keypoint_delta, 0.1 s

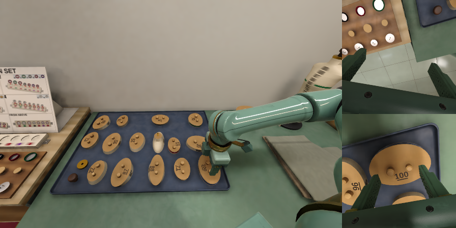R 150 465 241, 0 100 -1, 1 -1 -100, 68. L -523 259 157, 0 100 0, 88 0 -48, 110. Base. Camera 521, 0 66 75, 100 0 0

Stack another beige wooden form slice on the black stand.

R502517501496500497498499497 L500500500 B500500500
